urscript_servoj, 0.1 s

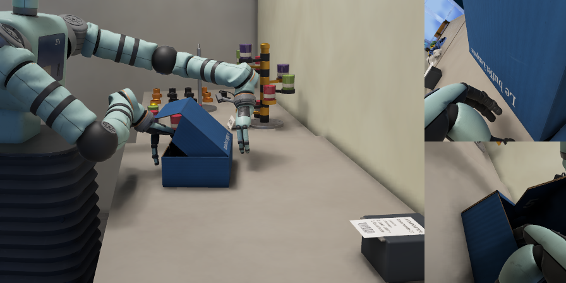R joints 55 18 -73 111 38 -104 88, 402 73 36, 23 -9 -97, 81 57 14, 72, tips 12 -3 104, 18 82 106, 3 82 105. L joints 73 36 -61 57 120 -75 -44, 610 115 57, 9 10 -99, -3 100 10, 36, tips 13 -15 105, 18 -63 106, 3 -63 105. Torso joints 227. Base. Camera 669 -1426 464, -9 96 -25, 100 9 -2
servoj([0.9658, 0.3086, -1.2662, 1.9451, 0.6557, -1.8094, 1.5412]) # right
rq_move(27) # right
set_thumb([0.012, -0.003, 0.104]) # right
set_index([0.018, 0.082, 0.106]) # right
set_middle([0.003, 0.082, 0.105]) # right
servoj([1.2809, 0.6251, -1.0660, 0.9906, 2.0975, -1.3014, -0.7651]) # left
rq_move(142) # left
set_thumb([0.013, -0.015, 0.105]) # left
set_index([0.018, -0.063, 0.106]) # left
set_middle([0.003, -0.063, 0.105]) # left
set_torso([0.227])
set_base([0.000, 0.000, 0.0000])

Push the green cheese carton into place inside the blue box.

set_thumb([0.013, -0.003, 0.104]) # right
set_index([0.018, 0.081, 0.106]) # right
servoj([1.3240, 0.5308, -1.1383, 0.9866, 1.9812, -1.2648, -0.6570]) # left
set_base([0.000, 0.000, -0.0001])
